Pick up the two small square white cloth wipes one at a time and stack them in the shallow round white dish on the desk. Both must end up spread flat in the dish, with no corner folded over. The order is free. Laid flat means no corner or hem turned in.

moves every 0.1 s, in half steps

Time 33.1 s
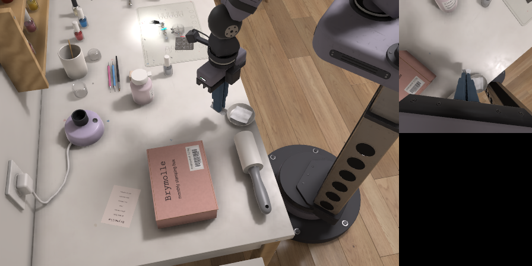C556 R515698405499600498565502576002e561568425

R581508515500468500500
R568510514500474500500
R551510510499480498500
R533508507499486498500
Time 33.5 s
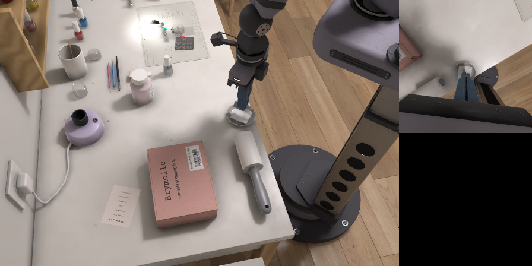C556 R530700408499600498548502587002e566563425

R519506503500492500500
hold
hold
hold
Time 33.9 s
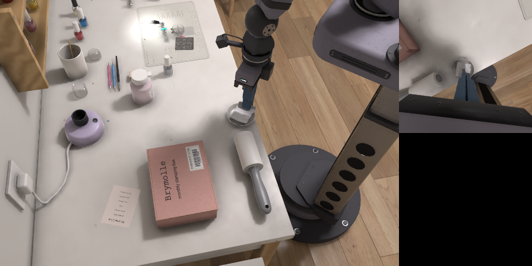C556 R533701409499600498545502589002e566562425

hold
hold
R496504501
R491510504
R489520504
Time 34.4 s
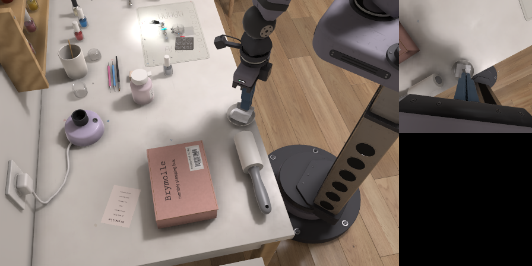C556 R531702409499600498545502589002e565563425

R489532504
R491534504
R496526501
R500516500
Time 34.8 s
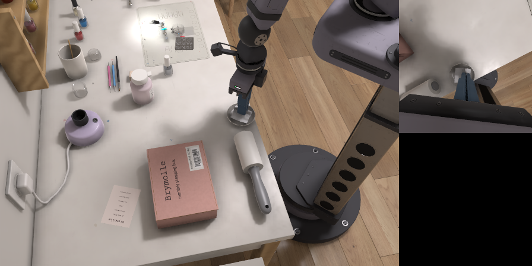C556 R530709410499600498545502589002e561568424

R500508500
R500506500
R500506500
R500506500
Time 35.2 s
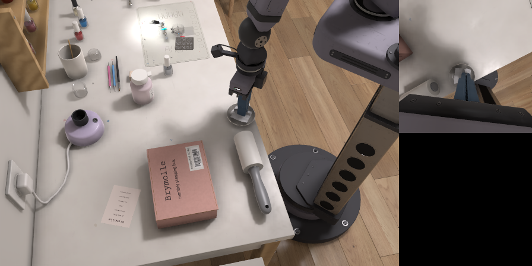C556 R530709410499600498545502589002e560569424

hold
hold
hold
R499506498502500499510
R499506496502500499507
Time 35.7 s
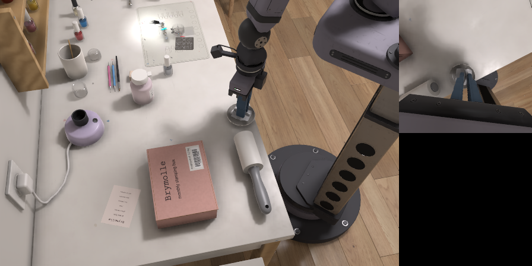C556 R530710409499600499545502589012e560569423

R499504496
R499504496499500498504
R499506496
hold
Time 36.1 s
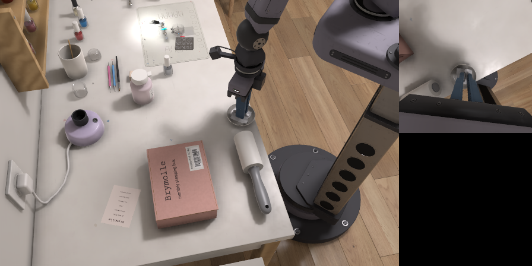C556 R529710409500600499545501589012e559570423

hold
hold
R499506498498500501505
R499506496
R499506496498500501505
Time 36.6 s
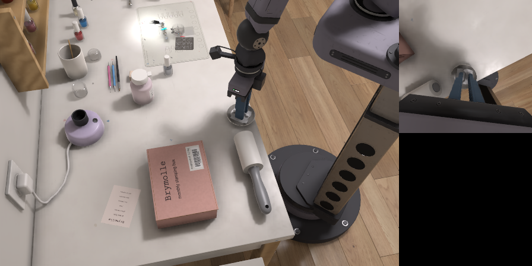C556 R529710408499600498545502589021e559569423

R498508494
R500508494500500500504
R498508494
R499508496
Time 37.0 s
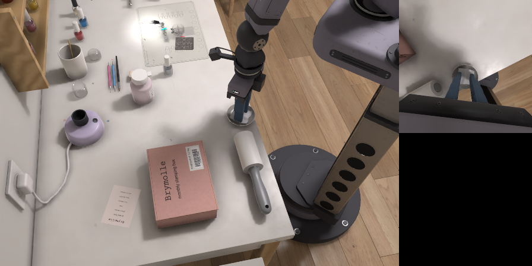C556 R529710408499600498545502589026e559570422

hold
hold
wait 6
R501508497500500500500
hold
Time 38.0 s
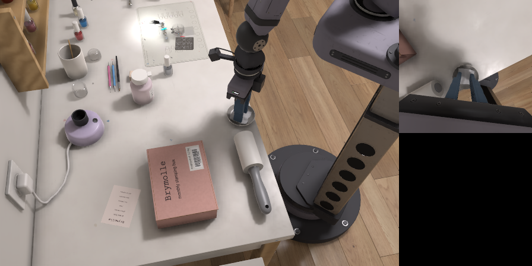C556 R529710407499600499545502589026e559570422

R501508497500500500503
hold
hold
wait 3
R500498500
